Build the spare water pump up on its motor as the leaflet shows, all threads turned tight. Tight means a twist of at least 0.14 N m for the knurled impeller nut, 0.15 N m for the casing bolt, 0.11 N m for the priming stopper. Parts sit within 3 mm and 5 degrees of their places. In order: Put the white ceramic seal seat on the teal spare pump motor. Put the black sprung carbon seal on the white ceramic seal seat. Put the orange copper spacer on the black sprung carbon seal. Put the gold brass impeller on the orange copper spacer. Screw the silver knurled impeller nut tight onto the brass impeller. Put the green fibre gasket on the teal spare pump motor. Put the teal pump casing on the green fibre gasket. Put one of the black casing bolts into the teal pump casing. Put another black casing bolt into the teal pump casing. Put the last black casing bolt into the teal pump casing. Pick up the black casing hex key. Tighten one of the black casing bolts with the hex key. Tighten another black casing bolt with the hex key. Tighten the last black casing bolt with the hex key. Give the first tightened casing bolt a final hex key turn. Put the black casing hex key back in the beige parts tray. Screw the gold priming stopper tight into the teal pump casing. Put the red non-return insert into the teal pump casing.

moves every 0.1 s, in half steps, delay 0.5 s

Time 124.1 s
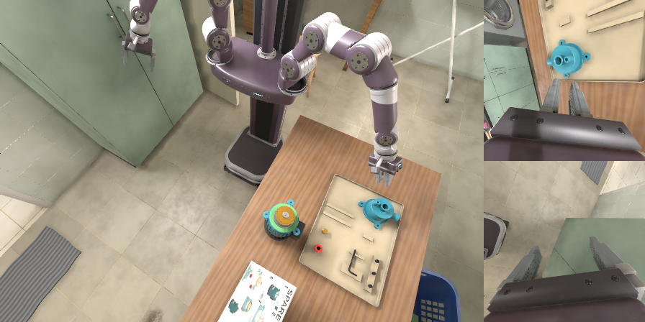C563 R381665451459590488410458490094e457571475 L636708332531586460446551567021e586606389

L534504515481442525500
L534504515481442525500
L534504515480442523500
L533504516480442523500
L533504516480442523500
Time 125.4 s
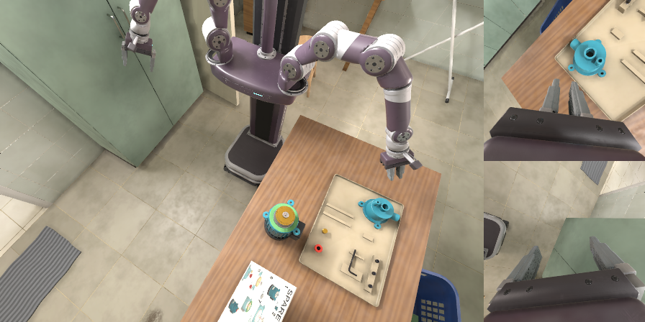C563 R381665451459590488410458490094e457571475 L653711339534587464408523469021e598607388

L507498503495488503500
hold
hold
B501500500
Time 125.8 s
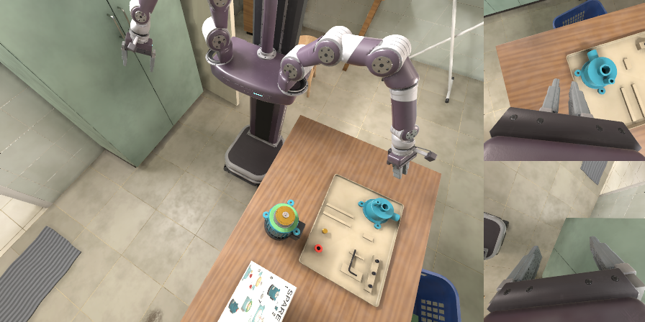C563 R381665451459590488410458490094e457571475 L659713342535587465423505436021e603609389

B509500500
B523500500
B539501500
B551501500
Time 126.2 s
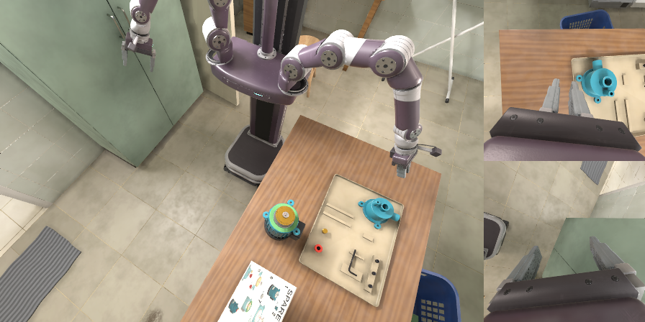C563 R381665451459590488410458490094e457571475 L660713343535587465430499428021e604609389

B556501500
B554501500
B546501500
B532500500
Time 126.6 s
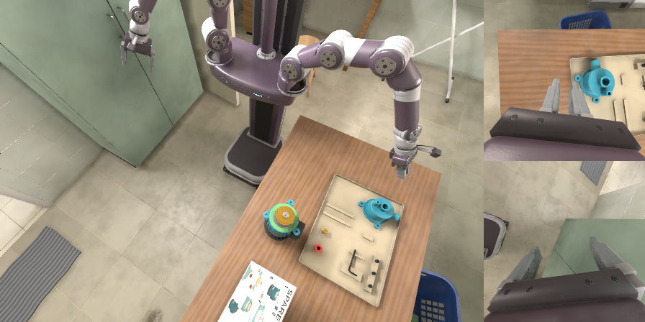C563 R379664448459590487410457490094e453571467 L658712339535587464430499429021e599609381

B515500500
hold
hold
hold
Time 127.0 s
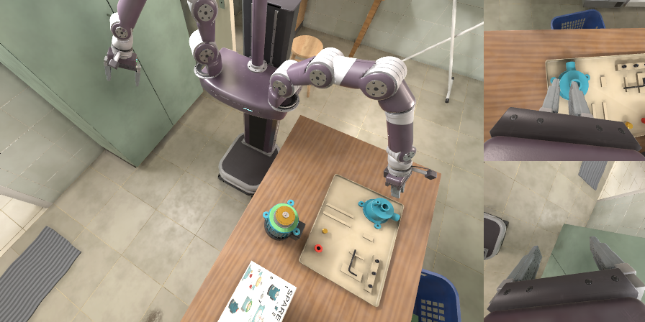C563 R366665425459591488410458490094e443571448 L646713317536587465430500429021e589609362

hold
hold
hold
hold
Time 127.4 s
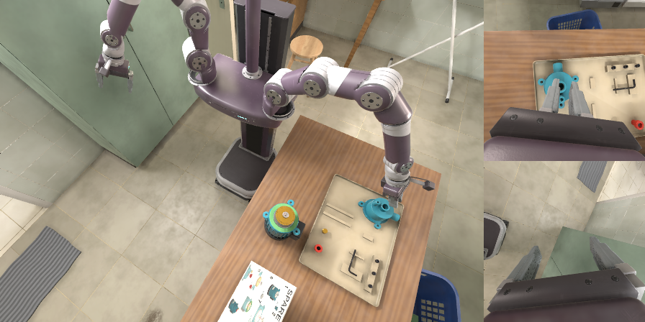C563 R365665422459590488410458490094e441571445 L644712313535587465430499428021e587609359

hold
L499516503500500500529
L498534501
L500538500
